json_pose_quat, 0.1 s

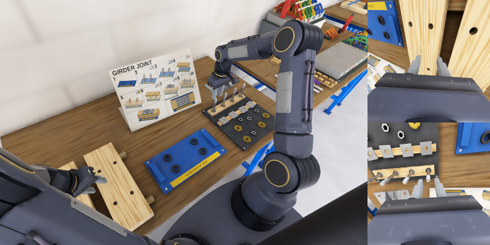R 517 -385 128, 0 0 -100, 0 100 0, 30. L 429 252 96, 11 -42 -90, 5 91 -42, 42. Base. Camera 43 192 760, 51 -41 -76, -59 -80 3
{"right": {"position": [0.517, -0.385, 0.128], "rotation": [0.000, 0.000, 1.000, -0.002], "gripper": 0.030}, "left": {"position": [0.429, 0.252, 0.096], "rotation": [0.059, 0.011, 0.974, -0.217], "gripper": 0.042}, "base": [0.000, 0.000, 0.000]}

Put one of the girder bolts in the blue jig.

{"right": {"position": [0.518, -0.386, 0.116]}}
